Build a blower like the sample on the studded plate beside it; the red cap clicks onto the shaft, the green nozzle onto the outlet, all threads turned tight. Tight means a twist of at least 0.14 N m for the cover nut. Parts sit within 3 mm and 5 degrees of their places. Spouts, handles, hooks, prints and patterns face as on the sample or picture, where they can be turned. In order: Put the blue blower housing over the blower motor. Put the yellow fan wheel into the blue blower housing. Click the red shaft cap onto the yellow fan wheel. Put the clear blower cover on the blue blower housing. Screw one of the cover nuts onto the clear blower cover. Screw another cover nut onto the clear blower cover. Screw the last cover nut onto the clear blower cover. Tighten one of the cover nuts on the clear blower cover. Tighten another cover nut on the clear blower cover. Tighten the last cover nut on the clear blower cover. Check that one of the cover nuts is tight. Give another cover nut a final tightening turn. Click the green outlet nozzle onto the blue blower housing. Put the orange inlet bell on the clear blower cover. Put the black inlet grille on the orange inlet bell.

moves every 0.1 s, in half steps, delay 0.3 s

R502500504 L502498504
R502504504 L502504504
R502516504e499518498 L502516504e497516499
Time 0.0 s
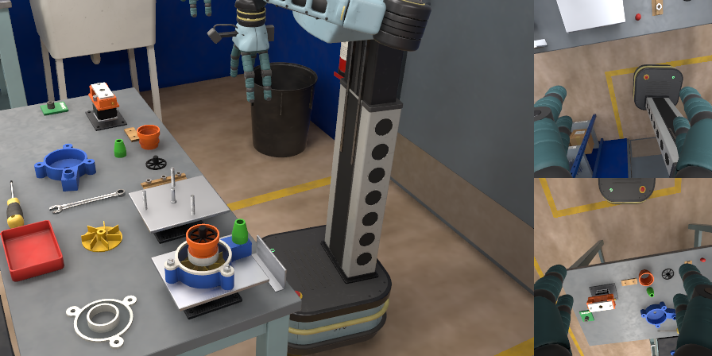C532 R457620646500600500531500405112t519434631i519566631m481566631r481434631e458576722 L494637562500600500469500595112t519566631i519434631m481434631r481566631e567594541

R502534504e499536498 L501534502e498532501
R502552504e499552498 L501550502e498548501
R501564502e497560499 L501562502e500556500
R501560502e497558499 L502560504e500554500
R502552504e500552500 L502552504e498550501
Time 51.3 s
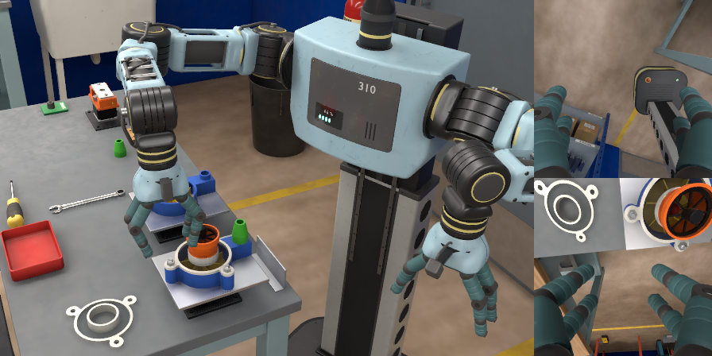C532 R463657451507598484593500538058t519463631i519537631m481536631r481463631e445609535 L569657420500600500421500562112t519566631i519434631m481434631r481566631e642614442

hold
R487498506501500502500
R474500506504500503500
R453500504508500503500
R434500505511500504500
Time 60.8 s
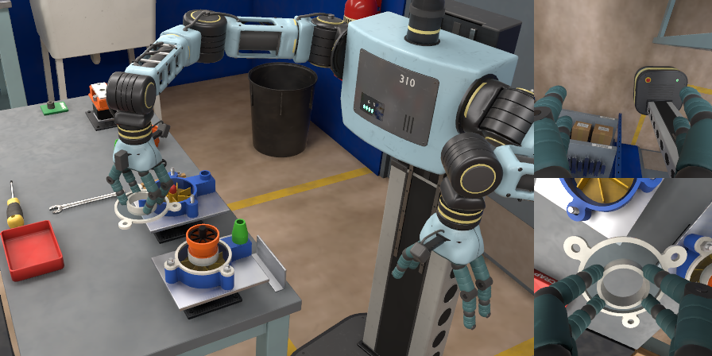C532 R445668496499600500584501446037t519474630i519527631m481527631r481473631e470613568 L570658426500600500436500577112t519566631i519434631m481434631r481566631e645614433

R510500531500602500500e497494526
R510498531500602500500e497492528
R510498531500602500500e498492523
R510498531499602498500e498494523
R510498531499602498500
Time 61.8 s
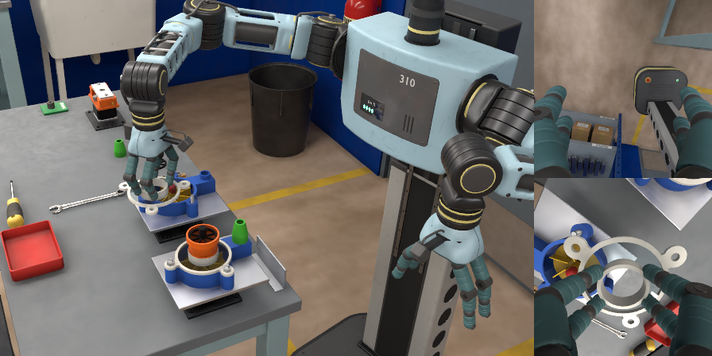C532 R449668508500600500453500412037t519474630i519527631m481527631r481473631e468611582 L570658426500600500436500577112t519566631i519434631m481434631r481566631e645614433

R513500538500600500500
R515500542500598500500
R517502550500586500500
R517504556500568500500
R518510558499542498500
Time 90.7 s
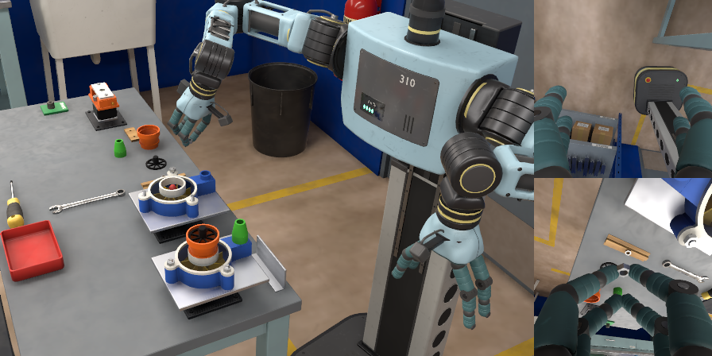C532 R457669562464591520452500412008t518489630i519513631m481504631r481493631e483618626 L570658426500600500436500577112t519566631i519434631m481434631r481566631e645614433

R511498466500396500500
R509498467500396500500e537520531
R510500464500396500500t500509497i500481491e531520523
R510500464500394500500
R509498463498394501500
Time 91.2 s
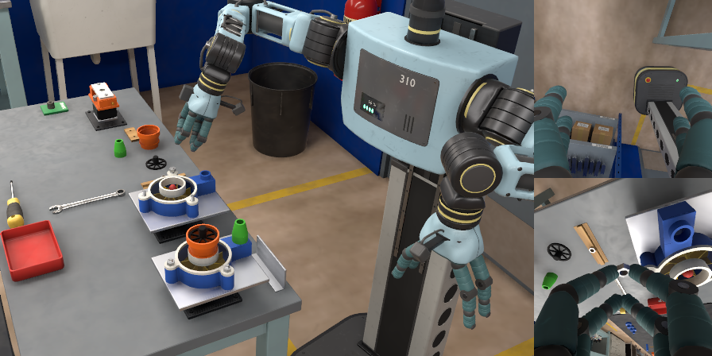C532 R460669553461592490526500403008t518489630i519513631m481504631r481493631e490621634 L570658426500600500436500577112t519566631i519434631m481434631r481566631e645614433

R509498463498394501500
R508498461498396501500
R508498461498396501500
R508498456500394500500
R507498455500394500500
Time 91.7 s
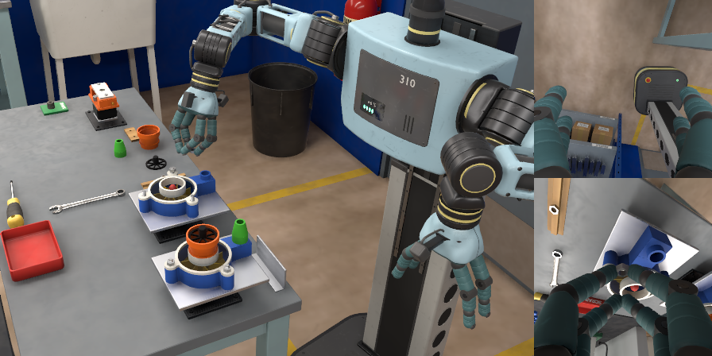C532 R462669545479592466586500448008t518488631i519512631m481504631r481493631e494624637 L570658426500600500436500577112t519566631i519434631m481434631r481566631e645614433

R510498451498394501500
R511498448497396499500e445464429
R513500443497396499500e440466418
R512500437498400501500e440464404
R516502426498416501500e445472397
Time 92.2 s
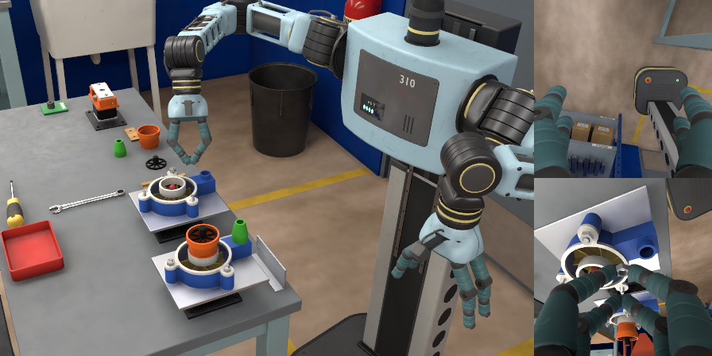C532 R464669535509592461597500522008t518488631i519512631m481504631r481493631e486620630 L569658426500600500436500577112t519566631i519434631m481434631r481566631e645614433

R520506420498438501500e454478398
R520512424498462501500e467484410
R520516438t500511496i500483492
R513518461
R508516483
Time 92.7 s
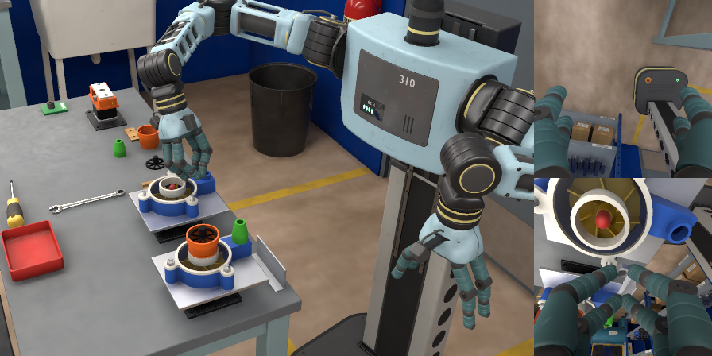C532 R467670520531591474566499575008t518488631i519512631m481504631r481493631e473613610 L569658426500600500436500577112t519566631i519434631m481434631r481566631e645614433

hold
R501504502
hold
hold
R501500502
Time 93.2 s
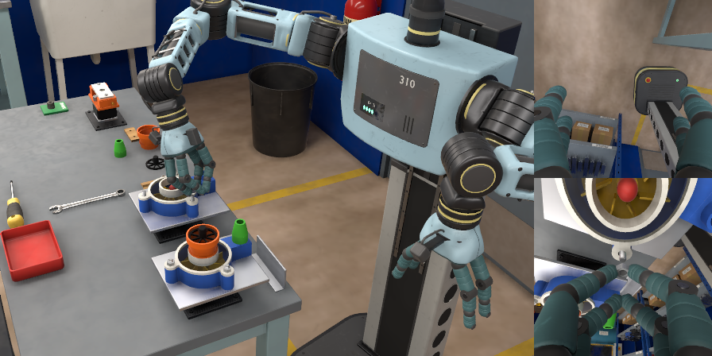C532 R469673514532591475562500578008t518488631i519512631m481504631r481493631e471612601 L570658426500600500436500577112t519566631i519434631m481434631r481566631e645614433

R501500502501500502500
R502502504
R502506504
R501508502
R501510502
R501510502
R501510502
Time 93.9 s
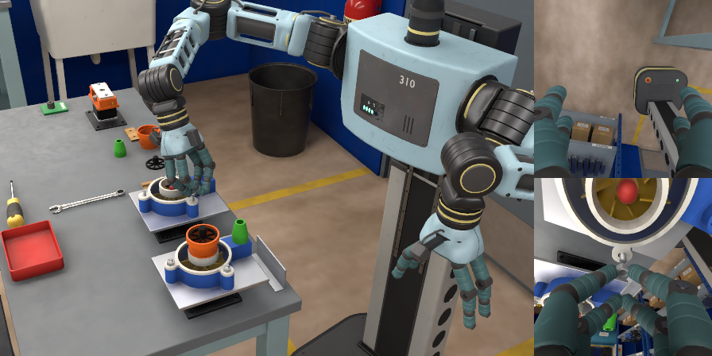C532 R469674514531592475563500578008t518488631i519512631m481504631r481493631e471612601 L570658426500600500436500577112t519566631i519434631m481434631r481566631e645614433

R501510502
R501510502
R501510502
hold
hold
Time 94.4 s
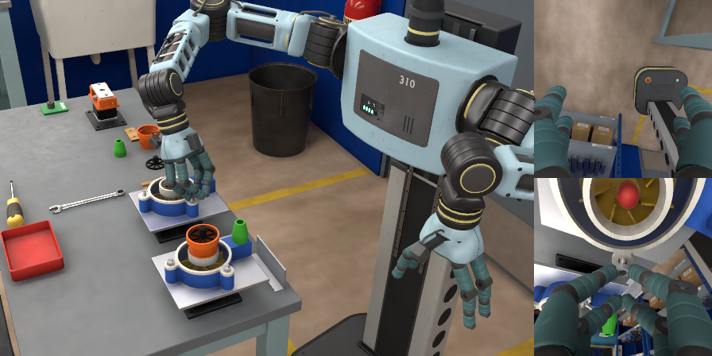C532 R469676514531592475563500578008t518488631i519512631m481504631r481493631e470613601 L570658426500600500436500577112t519566631i519434631m481434631r481566631e645614433

R501500502
hold
hold
R499500498500534500500
R496500497500568500500
R492500497500604500500e514494544
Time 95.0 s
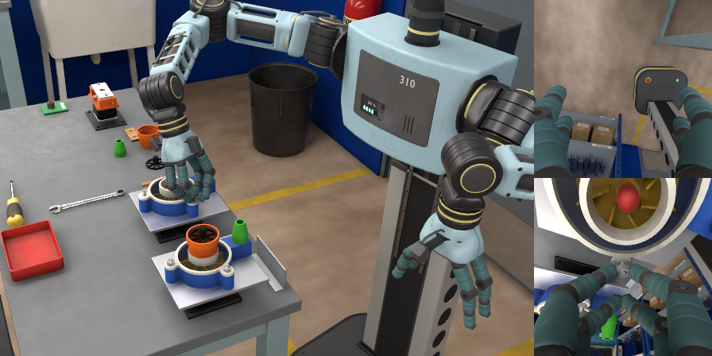C532 R469677514531592475563500578008t518488631i519512631m481504631r481493631e470614601 L570658426500600500436500577112t519566631i519434631m481434631r481566631e645614433

R490500498500626500500
R488500499500638500500
R487500501499642498500e507484510
R488500503499644498500
R489500505497644499500
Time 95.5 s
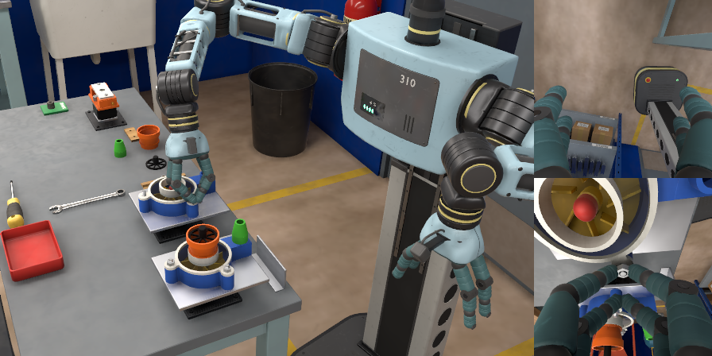C532 R467678513511592463596500528008t518488631i519512631m481504631r481493631e472613607 L570658426500600500436500577112t519566631i519434631m481434631r481566631e645614433

R490500511498646501500
R492498515500646500500e483476426
R497498521500648500500e484474410
R503500525500648500500t503510496i499486494m500484492r500516493e487478402
R507500523500646500500t503509496i499486494e491486400
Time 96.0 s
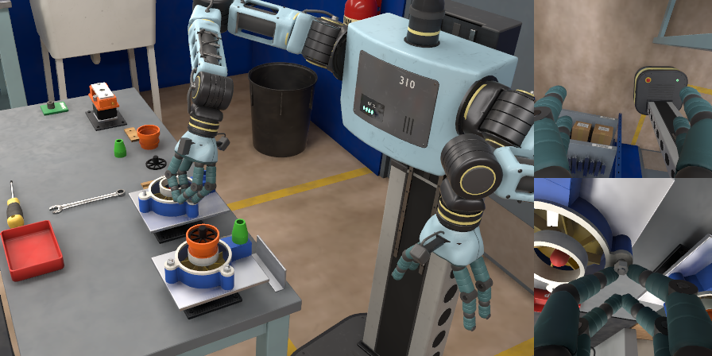C532 R463678512473592471573500432004t516489631i519510630m481504631r481493631e472609605 L569658425500600500436500577112t519566631i519434631m481434631r481566631e645614433

R512500521502646499500i499485493r500516492e495494403
R515500517502646499500i498484492e498502410
R518500514502646499500i498484492e500510420
R522500510502646499500i498484492e503510435
R522500505501644497500i498484493e502518444
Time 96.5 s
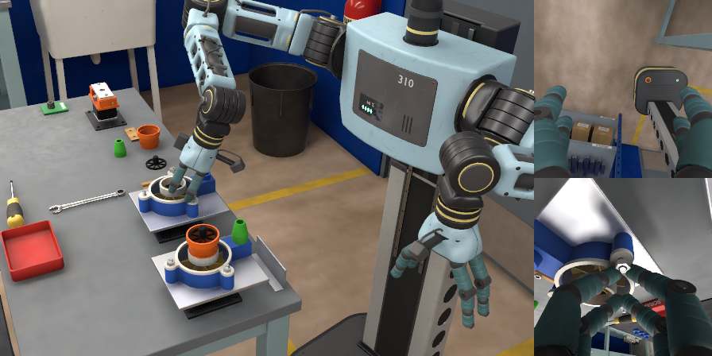C532 R461677517461592509475499403003t517491630i519510631m481504631r481493631e470605587 L569658426500600500436500577112t519566631i519434631m481434631r481566631e645614433

R522500501501644497500i498484493e502518457
R522498496499644498500i498485493e500520471
R522500494499646498500t502511495i498485493e499518487
R520502491499646498500i498486494e496518502
R516500488499646498500i497487494
